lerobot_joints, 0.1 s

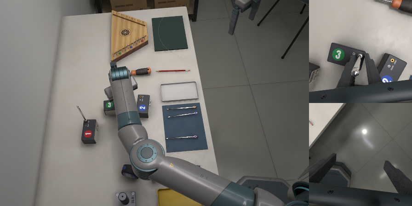R joints 98 39 -83 70 -88 103 -148, 721 -334 212, 0 0 -100, 0 -100 0, 128. L joints 90 29 -93 56 88 -74 -162, 840 286 68, 23 -4 -97, -17 -99 0, 23. Torso joints 628. Camera 228 550 1126, 41 -30 -86, -64 -77 -4
{"right_j1.pos": 98.1, "right_j2.pos": 38.6, "right_j3.pos": -83.3, "right_j4.pos": 70.4, "right_j5.pos": -88.1, "right_j6.pos": 103.0, "right_j7.pos": -147.6, "right_grip.pos": 100, "left_j1.pos": 89.7, "left_j2.pos": 29.1, "left_j3.pos": -93.1, "left_j4.pos": 55.9, "left_j5.pos": 87.7, "left_j6.pos": -74.0, "left_j7.pos": -162.3, "left_grip.pos": 18, "t1.pos": 628.4}

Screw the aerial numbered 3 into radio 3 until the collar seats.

{"right_j1.pos": 98.0, "right_j2.pos": 38.6, "right_j3.pos": -83.3, "right_j4.pos": 70.3, "right_j5.pos": -88.1, "right_j6.pos": 103.0, "right_j7.pos": -147.7, "right_grip.pos": 100, "left_j1.pos": 90.5, "left_j2.pos": 27.4, "left_j3.pos": -94.4, "left_j4.pos": 56.0, "left_j5.pos": 84.6, "left_j6.pos": -75.9, "left_j7.pos": -141.9, "left_grip.pos": 18, "t1.pos": 628.6}
